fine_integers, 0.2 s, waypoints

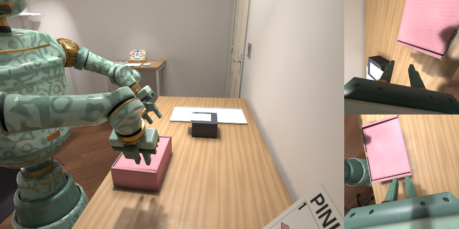R 588 -103 122, -5 41 -91, 99 12 0, 19. L 513 163 125, 57 7 -82, -81 -11 -57, 38. Base. Camera 827 -541 474, -29 87 -40, 95 31 -3
58800,-10259,12216,-18575,-20953,-3989,1927,51297,16268,12474,-19834,17292,-5569,3785,0,0,0

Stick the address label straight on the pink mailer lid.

59130,-10267,12269,-18596,-20975,-4002,1927,53488,22131,12761,-19713,17155,-5680,3385,4,17,2
